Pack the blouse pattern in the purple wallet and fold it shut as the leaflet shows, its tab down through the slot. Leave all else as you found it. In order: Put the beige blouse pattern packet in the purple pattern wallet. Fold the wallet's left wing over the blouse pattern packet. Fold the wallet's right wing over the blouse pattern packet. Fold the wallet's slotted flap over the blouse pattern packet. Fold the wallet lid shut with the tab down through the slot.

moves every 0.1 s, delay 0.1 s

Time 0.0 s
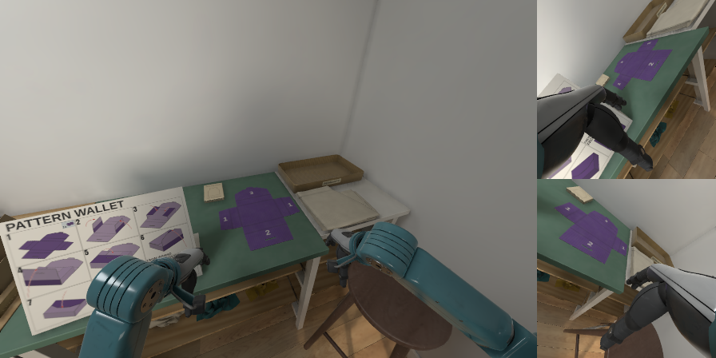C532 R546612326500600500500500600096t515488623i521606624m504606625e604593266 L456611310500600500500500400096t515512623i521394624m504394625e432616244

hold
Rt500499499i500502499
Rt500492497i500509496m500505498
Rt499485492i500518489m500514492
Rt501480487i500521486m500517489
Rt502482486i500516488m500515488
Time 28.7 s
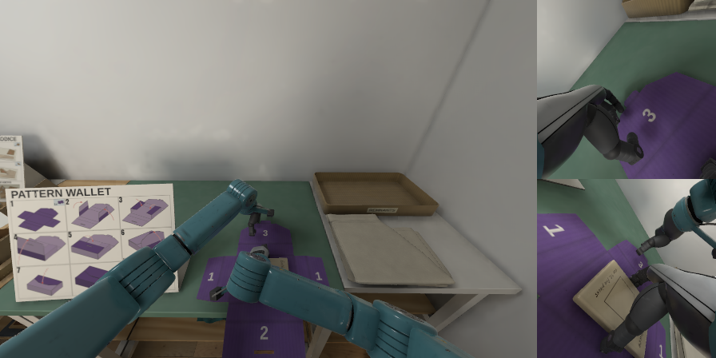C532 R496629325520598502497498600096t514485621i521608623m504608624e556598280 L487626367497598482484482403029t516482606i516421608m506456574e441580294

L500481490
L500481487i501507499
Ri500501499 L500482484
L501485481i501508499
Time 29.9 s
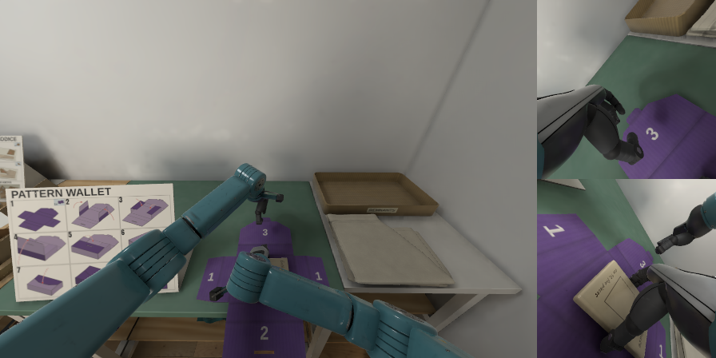C532 R496628325520598502497498600096t514485621i521607622m504609624e556598280 L494617371497598482484481403027t516482606i516426608m506456574e447572298

Rt502501500i500501500m501500500 L505526504e503502497
L503518500502500499500e499504498
Rt501504501i500499500m500499500 Le498503499
Rt501506502i500498501m500498500
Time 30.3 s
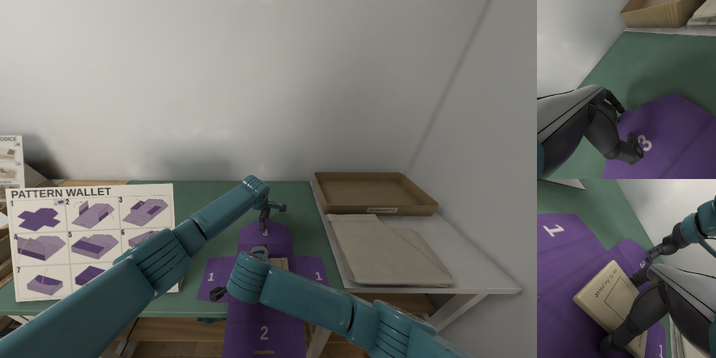C532 R496629325520598502497498600096t514485621i521608622m504609624e556598280 L497626373497599484484484403028t516482606i516423608m506456574e451571298

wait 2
Rt502506502
Rt502505502 L499501501
Rt502503501i500499501m500500501
Rt502502500i501500500 L500501501
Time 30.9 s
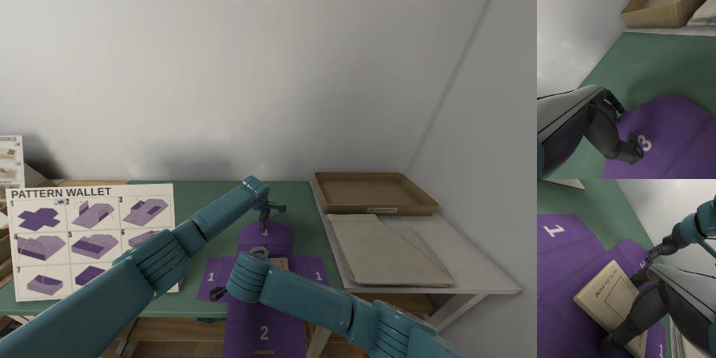C532 R496628325520598502497499600096t513485622i521608623m504608623e556598280 L496626373498599485484484403028t516482606i516423608m506456574e450571298

Rt502501500
Ri501501499
Rm500501500
Rt502500501 L500501498503500500500
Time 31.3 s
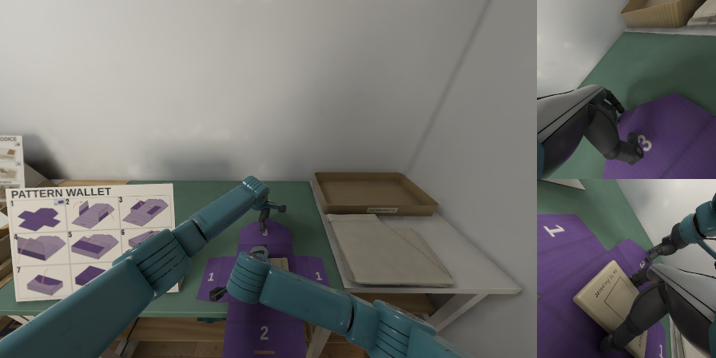C532 R496628325520598502497498600096t513485621i521608623m504608624e556598280 L496626373498599485484484403028t516482606i516423608m506456574e450571298

Rt502501501 L499502491507500499500
L498504489512500498500
Ri500499500 L499505493516500497500
L500506498514500497500
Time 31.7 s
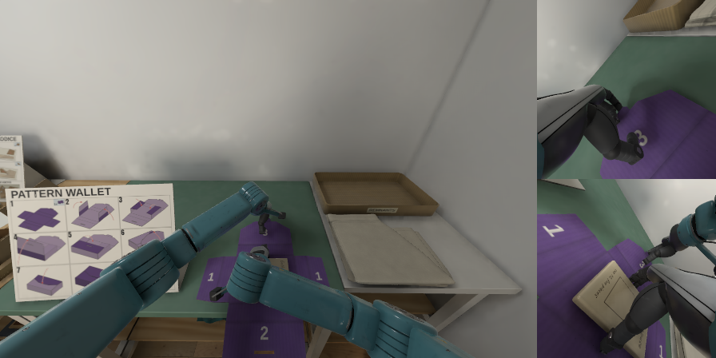C532 R496628325520598503497498600096t514485622i521609622m504608624e557598280 L496627370499600495483495402028t516482606i516423608m506456574e442578295

L500507501508500498500
Ri500500501 L500508501
Rt502501500 L500508501499500501500
L500508501497500501500
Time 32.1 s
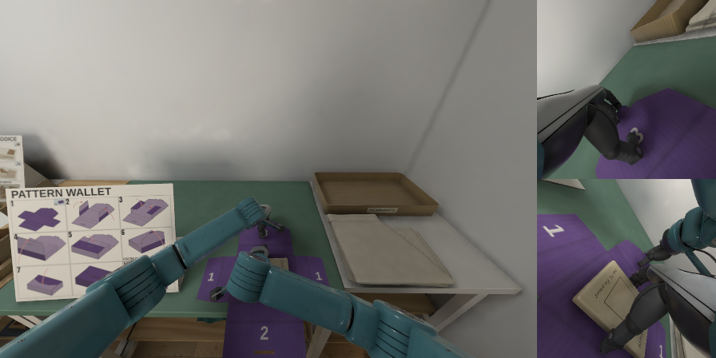C532 R496628325520598502497498600096t514485622i521608622m504608624e556598280 L496629370502600509483509402028t516482606i516423608m506456574e438583292

L500507500t500501500
Ri500500499 L500505499503500499500t500502500i500501499
L500502497508500499500
L500500494508500499500
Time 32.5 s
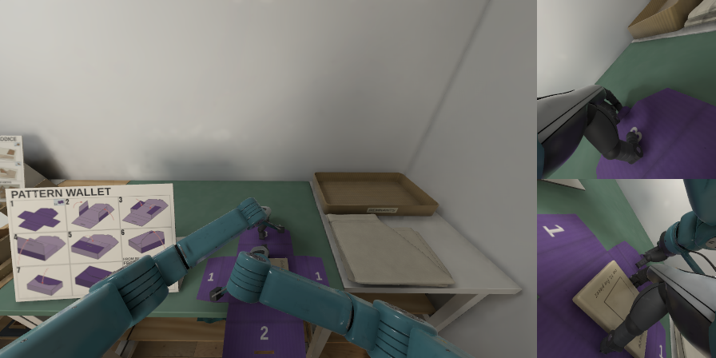C532 R496628325520598502497498600096t514484621i521608623m504608624e556598280 L496631370501600508484508402027t516481606i516423608m506456574e438584292

L500500493505500499500t500503501i500502500
Rt502503501i500499501 L500501494499500500500
Rt502504501i500498501m501500500 L500502495493500501500
L500503496490500502500t500502500i500502499
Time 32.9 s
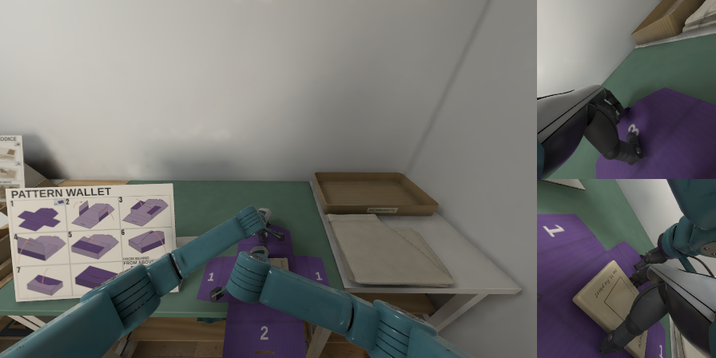C532 R496628325520598502497498600096t514485621i521609622m504608624e556598280 L496630368502599514484514402028t516483607i516423608m506456574e435587290

Rt502504502i500498501m501499501 L500504498488500502500t500500499
L501503499490500501500
L501501500494500501500t500499500i500502500
Rt501503501 L500501500
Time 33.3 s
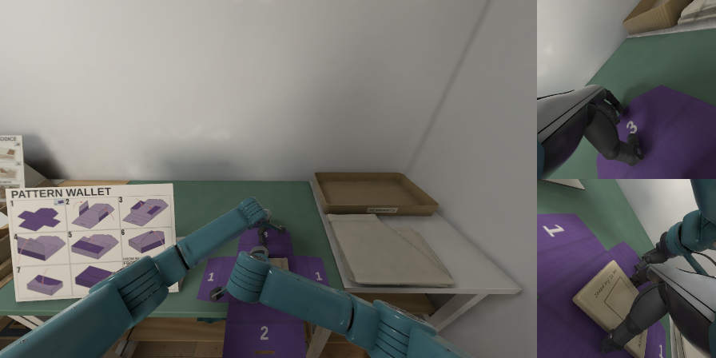C532 R496628325520598502497498600096t514485622i521608623m504608624e556598280 L496632366500600499484499401028t516483607i516424607m506456574e439583292

Rt501502500i500499500
Ri500501500
Li499500501
Rt502502501
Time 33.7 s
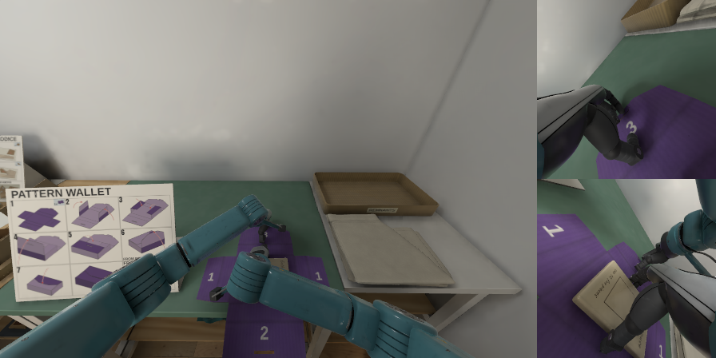C532 R496628325520598503497498600096t514484621i521608623m504608624e556598280 L496631366499600497483497401028t516483607i516425607m506456574e440583293

R501504501 L498495501
R501501501 L495483503e494491506
R501498500 L492472505499501500500i499499500
R501495500t501500500m500502499 L487470503499504501500i500499500
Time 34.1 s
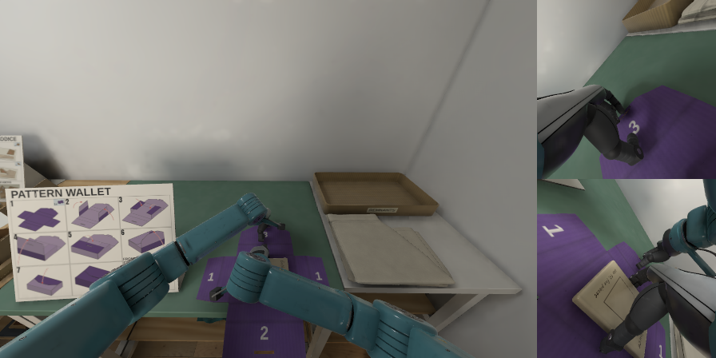C532 R496628325520598502497498600096t514485621i521608623m504608624e556598280 L495628367499600497484497401028t516483607i516424608m506456574e438581294

R501487500 L480475501501509501500
R501477500500499500500i500501499 L473484498503514501500
R506474500500495502500 L470492494504516502500
R515476500500488505500 L470496489505517502500
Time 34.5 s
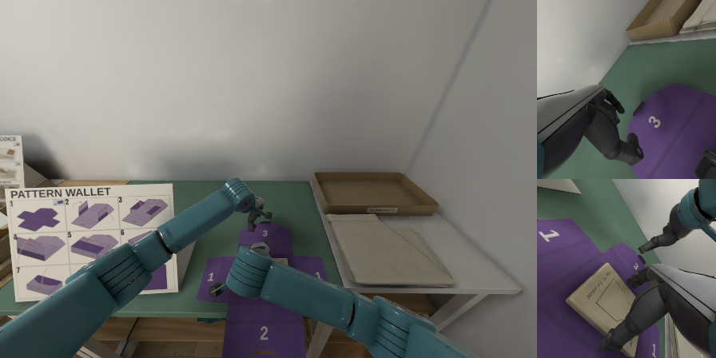C532 R497623325520598502497498600096t515485622i521608623m504609624e556596281 L487618367497600498472498404028t516483607i516423608m506456574e429578294

R522483500499484506500e541497502 L473498483505518501500
R523488500499482507500 L474499477505518501500
R523491501499482507500 L475501472505518500500
R523493500499482507500 L476501469505517500500e457498475
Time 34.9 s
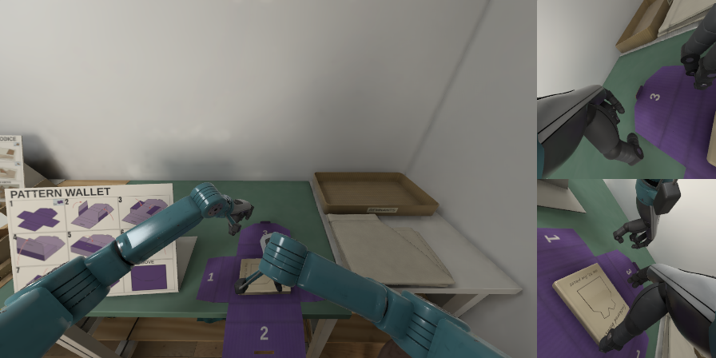C532 R504615325511599505476498597096t515485622i521609622m504610624e571595282 L475617360496600507448504415028t516483607i516423608m506456574e411580288

R523493500500482507500 L478501466505517500500
R524494500500482507500 L479501463505517500500
R518495500499486506500 L484501470504514499500
R509497501 L492501485
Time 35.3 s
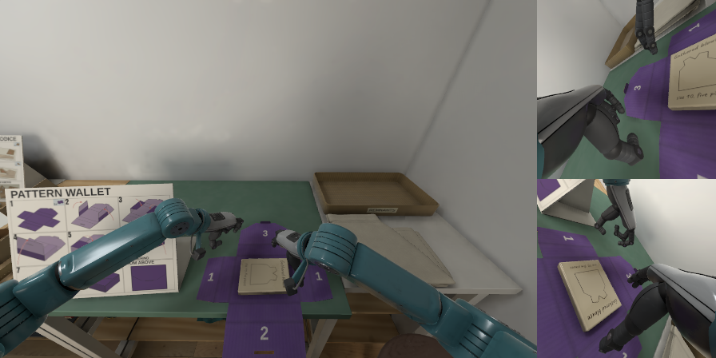C532 R514612325499600506451494587096t515485621i521609622m504610624e589593277 L466617346498599517428510431028t516483607i516423608m506456574e394579276

R502500501
L500501500499500500500
L500500500
Rm500499500
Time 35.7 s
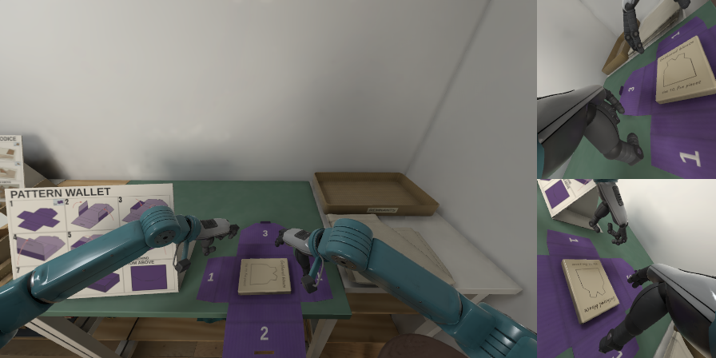C532 R516611325496600505446493584096t515485621i521609622m504610624e593592275 L464617342500598518424512436028t516483607i516423608m506456574e390578272

Ri498499501m500485500
Rt500502501i496498501m500453488
Rt500503501i495496501m501440465
Rt500503501i496496501m502454456
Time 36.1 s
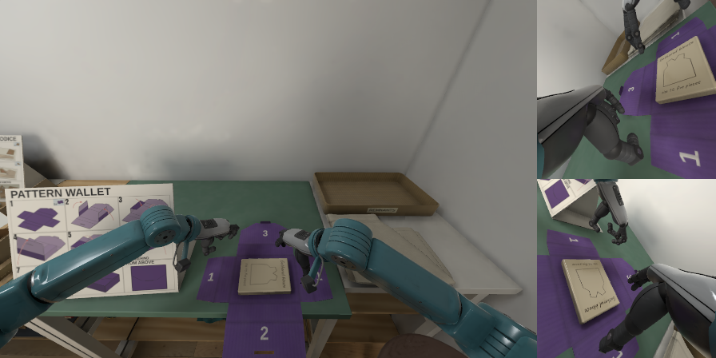C532 R516611325496600505446494584096t515485622i519609623m504591623e593592275 L464617342500598518424512436028t516483607i516423608m506456574e390578273

Rt500502501m502479464
hold
Rm500498493
Rm500499497
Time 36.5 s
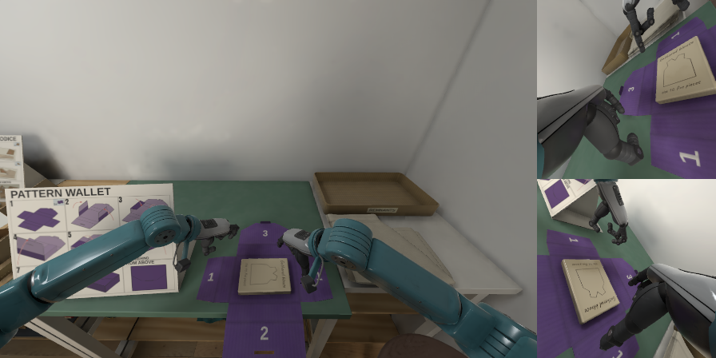C532 R516611325496600505446494584072t515487623i516605624m506545577e593592275 L464617342500598518424512436028t516483607i516423608m506456574e390578273

R502501501501498500500t500508502i500490502 L499500498500501500500
R512504504504492499500t500512502i500485502 L494500489502505500500
R521508507506486499500t500511501i500483496 L489501480503509500500
R526509508507483498500t500510499i500488491 L487500475504511500500
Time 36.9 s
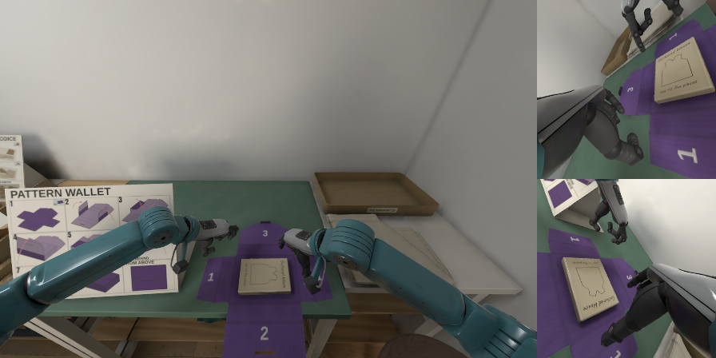C532 R518612326497600508442492581061t515494625i516597625m506544575e596591274 L463617340501598519422512438028t516483607i516423608m506456574e388577271

R526509509507482498500t500509494i500489484 L487501475504511499500
R526510510507482499500t500511488i501491486 L487503476503511499500
R526511509507482499500t501512483i500496492 L488506478503510500500
R526512509508482498500t500508488i500497497 L492512484502507500500
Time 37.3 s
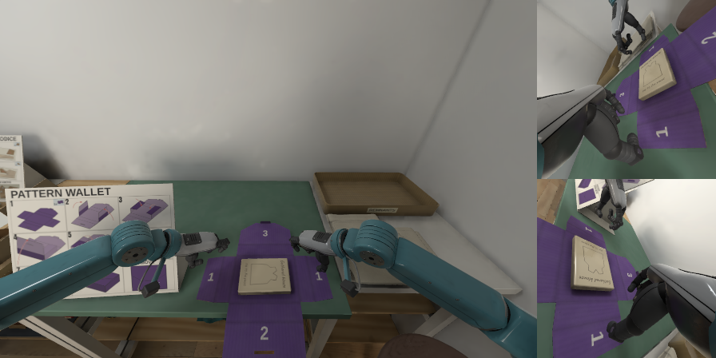C532 R529616330496598517423486562038t516508620i516579611m506544575e608586268 L457617330505597524414516452028t516483607i516423608m506456574e379573262

R524515508507484498500t499504499i500495498m500500499 L496517491501504500500
R518522507505488499500t499500499i500499500m500500499 L498520497
R511525505503493499500t500503498i500497499 L500519500
R504517502t501508496i501494499m500500497 L500512500
